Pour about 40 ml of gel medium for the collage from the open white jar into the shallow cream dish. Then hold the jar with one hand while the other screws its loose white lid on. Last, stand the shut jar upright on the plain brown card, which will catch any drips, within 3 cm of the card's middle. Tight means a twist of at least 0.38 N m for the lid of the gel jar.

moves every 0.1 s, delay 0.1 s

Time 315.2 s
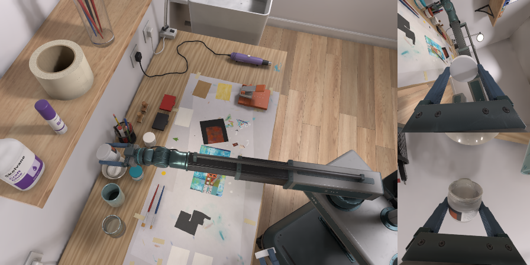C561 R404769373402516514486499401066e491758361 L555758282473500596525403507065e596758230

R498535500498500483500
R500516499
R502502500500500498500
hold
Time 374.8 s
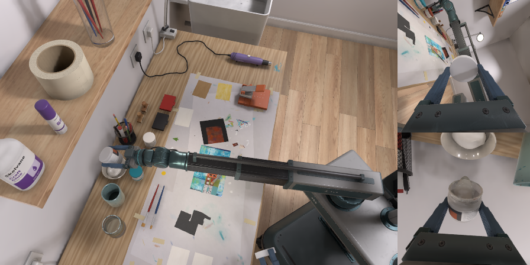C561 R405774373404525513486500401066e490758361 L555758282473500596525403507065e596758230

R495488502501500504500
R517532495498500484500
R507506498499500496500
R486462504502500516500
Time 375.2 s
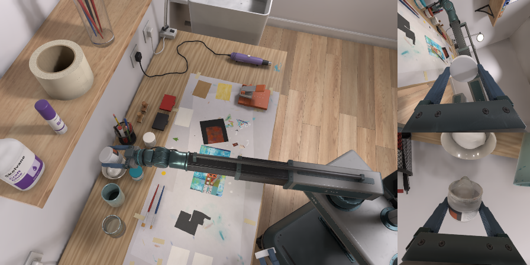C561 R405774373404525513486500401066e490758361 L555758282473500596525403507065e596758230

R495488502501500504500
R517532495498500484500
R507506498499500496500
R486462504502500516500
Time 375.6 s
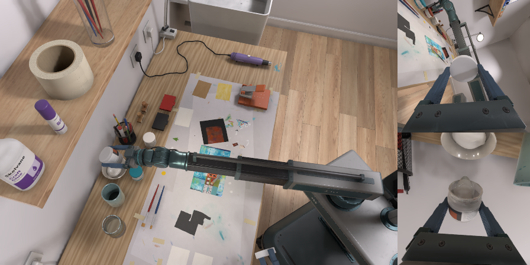C561 R405774373404525513486500401066e490758361 L555758282473500596525403507065e596758230

R495488502501500504500
R517532495498500484500
R507506498500500496500
R486462504502500516500
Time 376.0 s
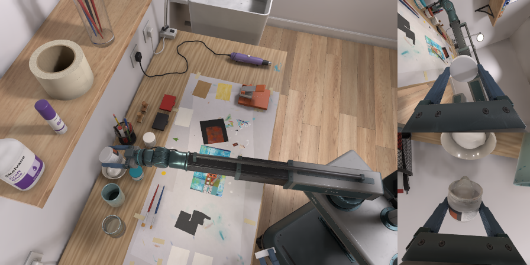C561 R405774373404525514486500401066e490758361 L555758282473500596525403507065e596758230

R495488502500500504500
R517532495498500484500
R507506498500500496500
R486462504502500516500
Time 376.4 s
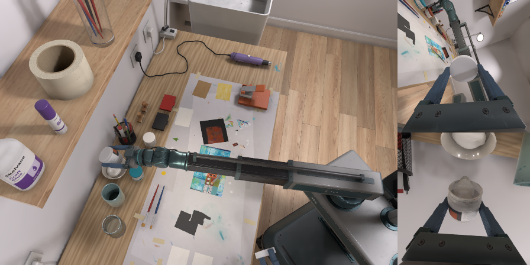C561 R405774373404525514486500401066e490758361 L555758282473500596525403507065e596758230

R495488502500500505500
R517532495498500484500
R507506498500500496500
R485460505503500517500
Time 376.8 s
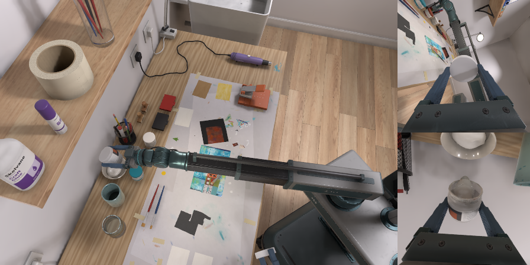C561 R404774373404525514486500401066e490758361 L555758282473500596525403507065e596758230

R488476504501500510500
R506517498498500491500
R512525496498500487500
hold
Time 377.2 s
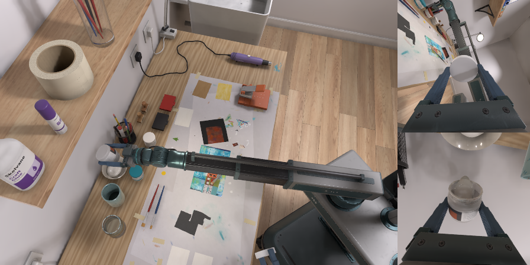C561 R403774373404525514486500401066e489758361 L554758282473500596525403507065e596758230

R502501500
hold
hold
hold
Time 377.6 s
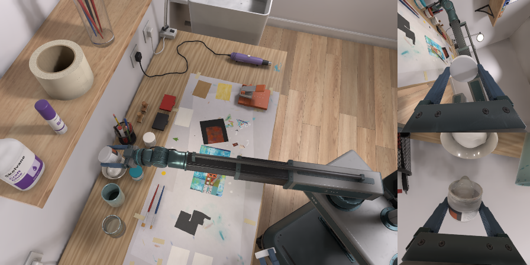C561 R403775373404526513486500401066e489758361 L554758282473500596525403507065e596758230

hold
R493474502502500511500
R488459503503500518500
R504497499500500500500
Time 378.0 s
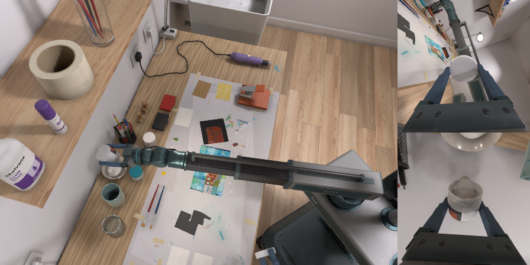C561 R401768374402514514486500401066e487758362 L554758282473500596525403507065e596758230

R522539494497500481500
R509509498499500495500
R486463504502500516500
R495488502501500504500
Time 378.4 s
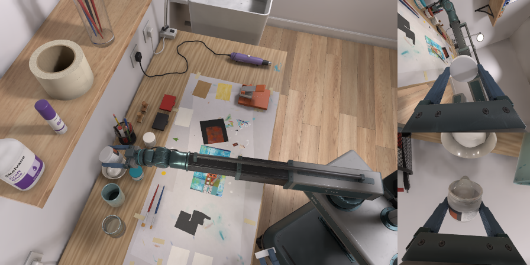C561 R402769374402517514486500401066e489758362 L555758282473500596525403507065e596758230

R516532495498500484500
R507506498499500496500
R486462504502500516500
R496488502501500504500
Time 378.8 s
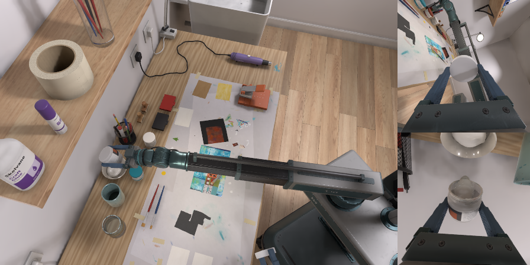C561 R402769374402517514486500401066e488758362 L554758282473500596525403507065e596758230

R517532495498500484500
R507506498499500496500
R485462504502500516500
R495488502501500504500
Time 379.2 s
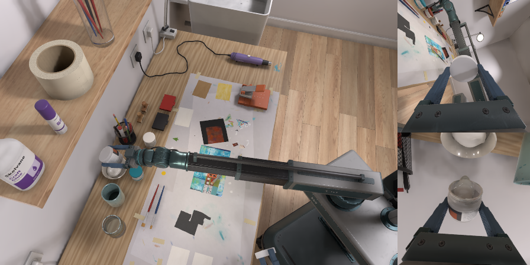C561 R402769374402517514486500401066e488758362 L555758282473500596525403507065e596758230

R517532495498500484500
R508506498499500496500
R486462504502500516500
R495488502501500504500
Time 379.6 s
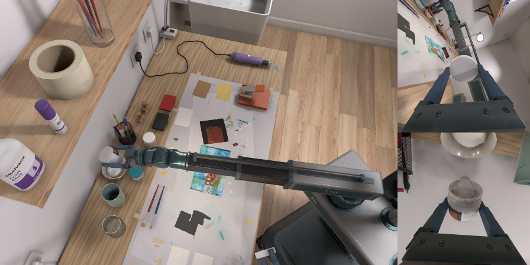C561 R402769374402517514486500401066e488758362 L555758282473500596525403507065e596758230

R516532495498500484500
R507506498499500496500
R486462504502500516500
R496488502501500504500
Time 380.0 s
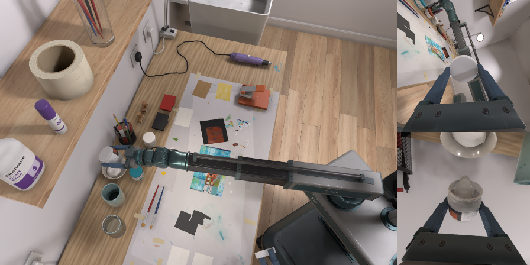C561 R402769374402517514486500401066e488758362 L555758282473500596525403507065e596758230

R517532495498500484500
R507506498499500496500
R485462504502500516500
R495488502501500504500
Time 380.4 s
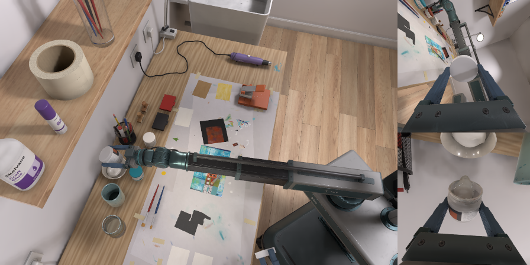C561 R402769374402517514486500401066e488758362 L555758282473500596525403507065e596758230

R517532495498500484500
R508506497499500496500
R486462504502500516500
R495488502501500504500
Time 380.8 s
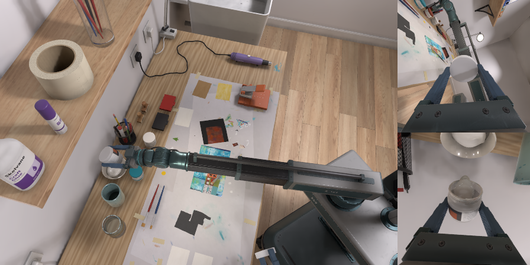C561 R402769374402517514486500401066e488758361 L555758282473500596525403507065e596758230

R516532496498500484500
R507506498499500496500
R486462504502500516500
R496488501501500504500
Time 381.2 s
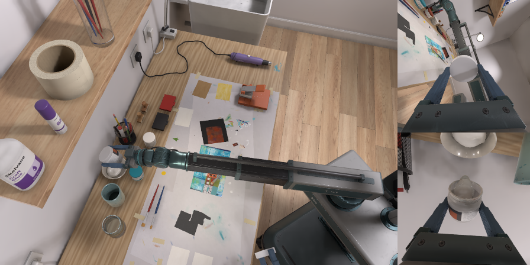C561 R402769374402517514486500401066e488758362 L555758282473500596525403507065e596758230

R517532495498499484500
R507506498499500496500
R485462505502500516500
R495488501501500504500
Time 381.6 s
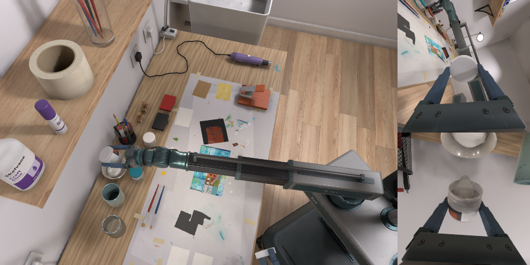C561 R402769374402517514486500401066e488758362 L555758282473500596525403507065e596758230

R517532495498500484500
R508506498500500496500
R486462505502500516500
R495488502500500504500
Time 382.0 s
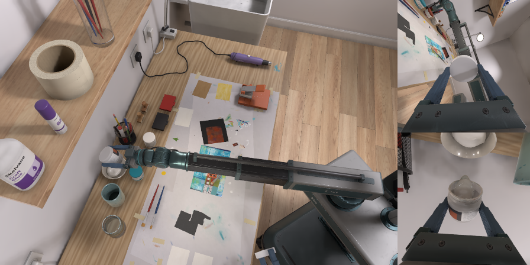C561 R402769374402517514486500401066e488758362 L555758282473500596525403507065e596758230

R516532495498500484500
R507506498500500496500
R486462504502500516500
R496488502500500504500
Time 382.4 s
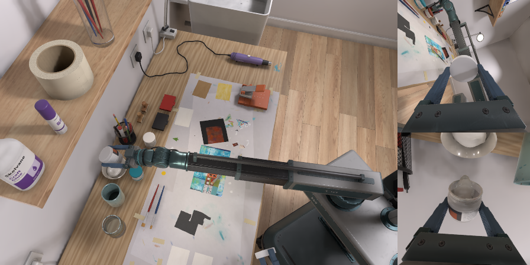C561 R402769374402517514486500401066e488758362 L555758282473500596525403507065e596758230

R517532495498500484500
R507506498500500496500
R485462504502500516500
R495488502500500504500
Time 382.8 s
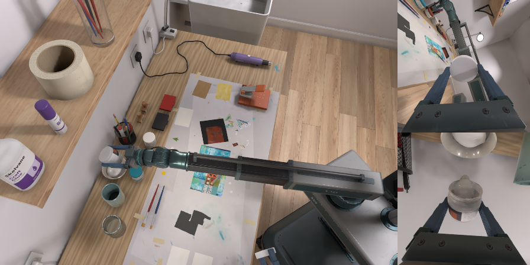C561 R402769374402517514486500401066e488758362 L555758282473500596525403507065e596758230

R517532495498500484500
R508506498500500496500
R486462504502500516500
R495488502500500504500
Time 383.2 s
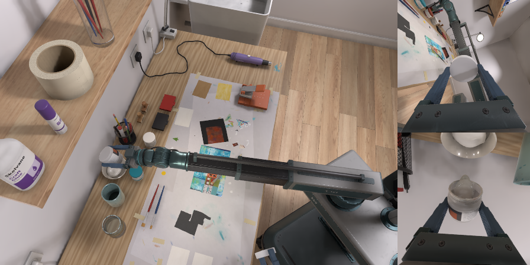C561 R402769374402517514486500401066e488758362 L555758282473500596525403507065e596758230

R517532495498500484500
R507506498500500496500
R484460505502500517500
R488476504501500510500
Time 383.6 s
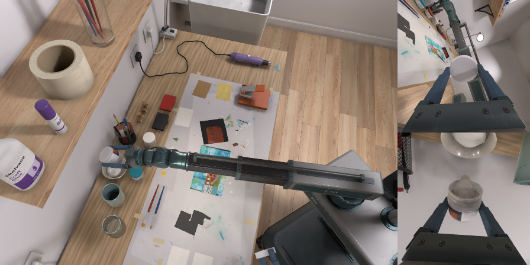C561 R402769374402516514486500401066e488758362 L555758282473500596525403507065e596758230

R507517498499500491500
R512525496498500487500
R506511498
hold
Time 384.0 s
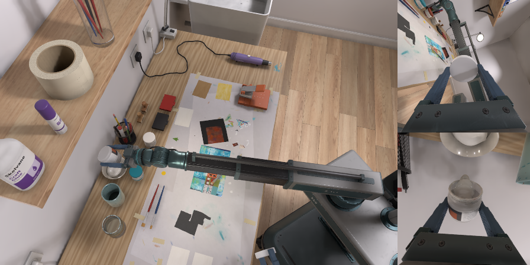C561 R403775373404526513486499401066e489758361 L554758282473500596525403507065e596758230

hold
hold
hold
hold
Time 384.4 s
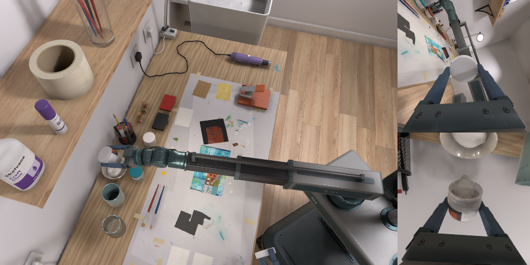C561 R403775373404526513486499401066e489758361 L554758282473500596525403507065e596758230

R493474502502500511500
R488460504503500518500
R504498500500500500500
R522539494497500481500
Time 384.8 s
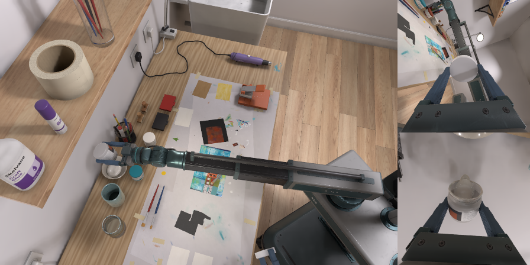C561 R401769374402517514486500401066e488758362 L554758282473500596525403507065e596758230

R509509497499500495500
R486463504503500516500
R495488502501500505500
R516532496498500484500
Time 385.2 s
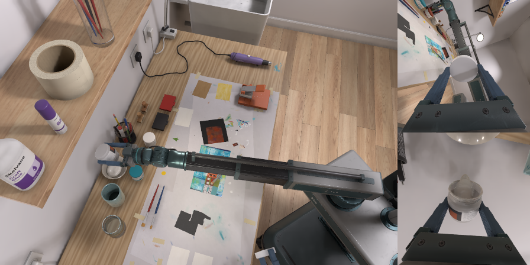C561 R402770374403518514486500401066e488758362 L554758282473500596525403507065e596758230

R507506498499500496500
R486462504502500516500
R496488501501500504500
R517532495498500484500
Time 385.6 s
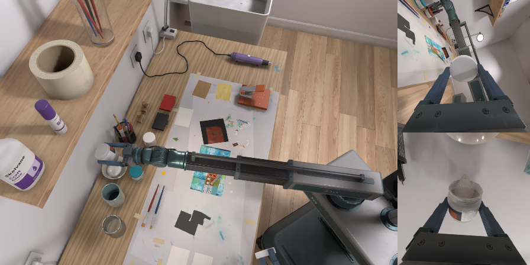C561 R402770374403518514486500401066e488758362 L554758282473500596525403507065e596758230

R507506498499500496500
R485462505502500516500
R495488502501500504500
R517532495498500484500
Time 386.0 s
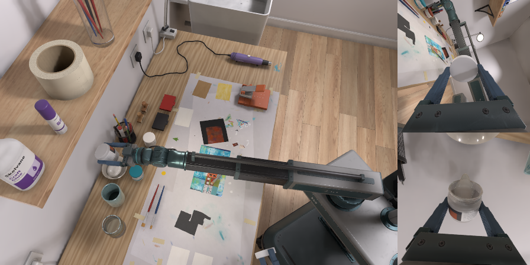C561 R401770374403518514486500401066e488758362 L554758282473500596525403507065e596758230

R508506498499500496500
R486462504502500516500
R495488502501500504500
R516532495498500484500
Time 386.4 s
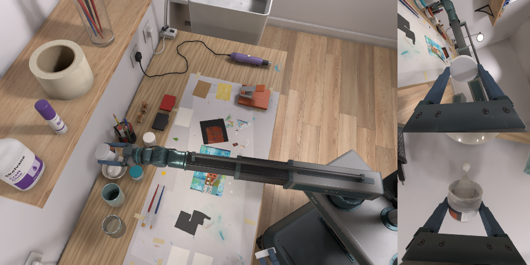C561 R402770374403518514486500401066e488758362 L554758282473500596525403507065e596758230

R507506498499500496500
R486462504502500516500
R496488502501500504500
R517532495498500484500
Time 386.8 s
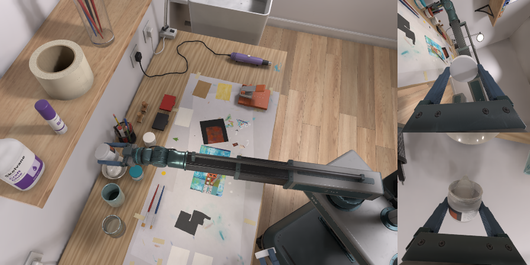C561 R402770374403518514486500401066e488758362 L554758282473500596525403507065e596758230

R507506498499500496500
R485462504502500516500
R495488502501500504500
R517532495498500484500
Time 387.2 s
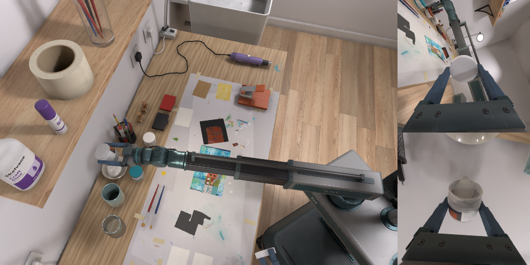C561 R401770374403518514486500401066e488758362 L554758282473500596525403507065e596758230

R508506498499500496500
R486462504502500516500
R495488502501500504500
R516532495498500484500
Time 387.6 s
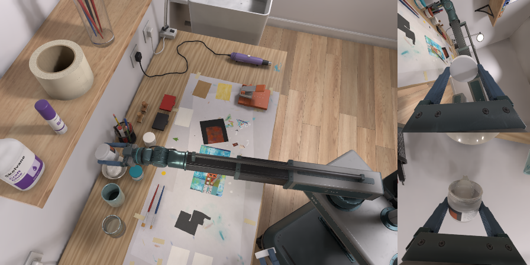C561 R402770374403518514486500401066e488758362 L554758282473500596525403507065e596758230

R507506498499500496500
R486462504502500516500
R495488502501500504500
R517532495498500484500
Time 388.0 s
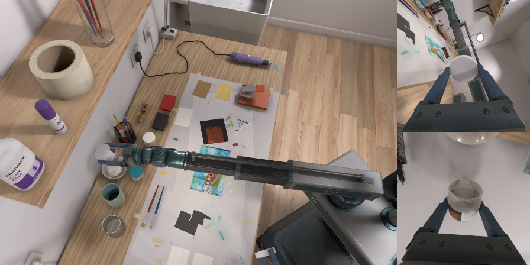C561 R402770374403518514486500401066e488758362 L554758282473500596525403507065e596758230

R507506498500500496500
R486462504502500516500
R495488502500500505500
R517532496498500484500
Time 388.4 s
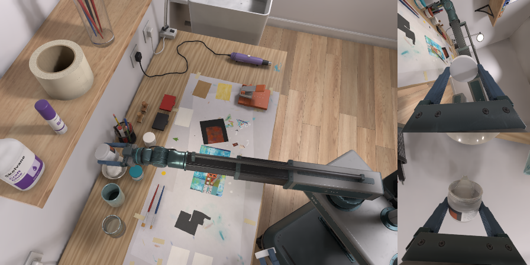C561 R402770374403518514486499401066e488758362 L554758282473500596525403507065e596758230

R507506498500500496500
R486462504502500516500
R495488501500500504500
R517532495498500484500
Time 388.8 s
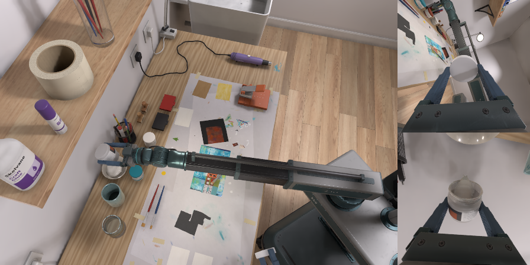C561 R402770374403518514486500401066e488758362 L554758282473500596525403507065e596758230

R507506498500500496500
R486462505502500516500
R495488502500500504500
R517532495498500484500
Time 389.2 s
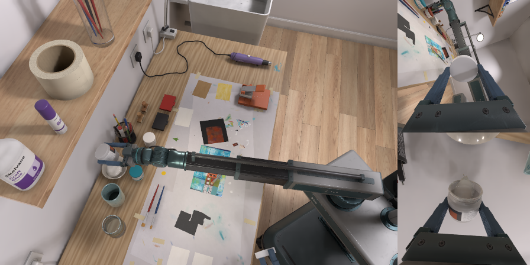C561 R402770374403518514486500401066e488758362 L554758282473500596525403507065e596758230

R507506498500500496500
R486462504502500516500
R495488502500500504500
R517532495498500484500
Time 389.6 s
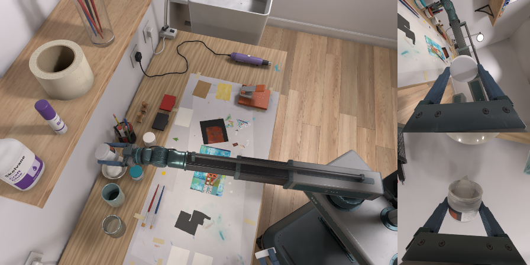C561 R402770374403518514486500401066e488758362 L554758282473500596525403507065e596758230

R507506498500500496500
R486462504502500516500
R495488502500500504500
R517532495498500484500
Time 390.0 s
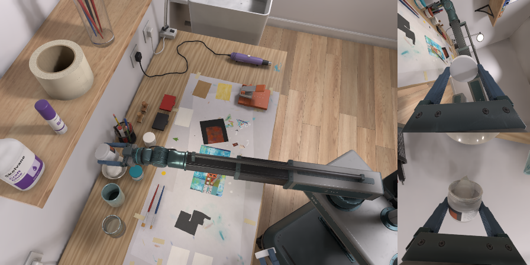C561 R402770374403518514486500401066e488758362 L554758282473500596525403507065e596758230

R507506498500500496500
R484460505502500517500
R488476504501500510500
R506517498499500491500
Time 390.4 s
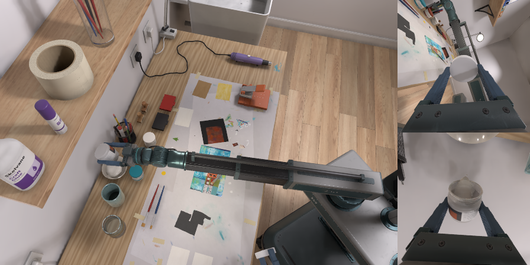C561 R400768374402515514486500401066e487758362 L554758282473500596525403507065e596758230

R512525496499500487500
R506511498
hold
R501498500
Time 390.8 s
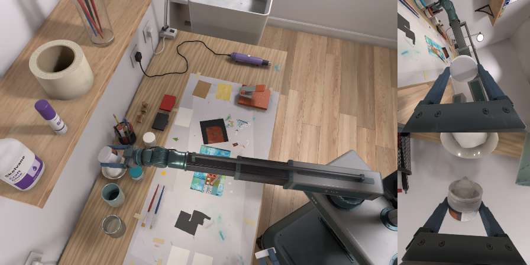C561 R403775373404526514486500401066e489758361 L554758282473500596525403507065e596758230

hold
hold
hold
hold
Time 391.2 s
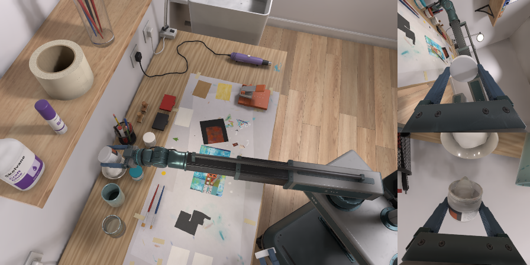C561 R403775373404526514486500401066e489758361 L554758282473500596525403507065e596758230

hold
hold
hold
hold
